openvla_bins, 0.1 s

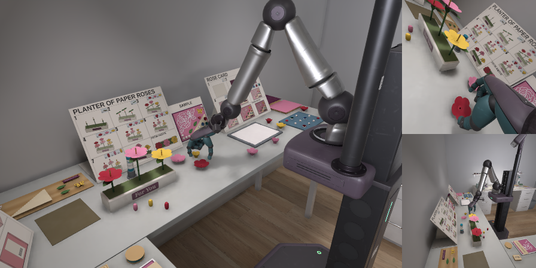R -4 86 1154, 0 90 44, -96 -12 25, 41, tips 15 8 124, 15 86 125, 7 43 74, -10 40 66, -21 39 60. Base. Camera 645, -2 -90 -44

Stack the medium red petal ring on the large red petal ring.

128 134 131 128 128 128 109 128 128 128 128 128 128 128 128 128 128 128 128 128 128 128 128 128 128
